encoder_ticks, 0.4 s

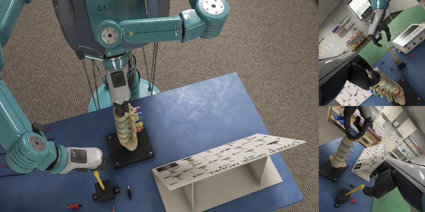R joints 97 32 -105 51 139 -65 -73, 591 -204 275, 1 4 -100, 18 98 4, 20, tips 15 23 124, 15 71 126, 6 43 74. L joints 88 -1 -86 98 44 -98 93, 452 -89 300, 7 -2 -100, -100 0 -7, 5, tips 14 -34 123, 15 -62 125, 7 -45 63. Torso joints 393. Base. Camera 921 -143 1151, -45 17 -87, 32 95 1
3154,2412,851,2631,3625,1304,1217,20,15,23,124,15,71,126,6,43,74,3052,2042,1070,3158,2548,939,3111,5,14,-34,123,15,-62,125,7,-45,63,393,0,0,2048

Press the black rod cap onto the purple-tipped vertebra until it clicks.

3153,2410,852,2625,3626,1301,1214,20,15,22,124,15,71,125,6,43,75,3049,2040,1066,3154,2547,942,3111,0,19,-66,108,22,-30,110,7,-45,63,393,0,0,2048
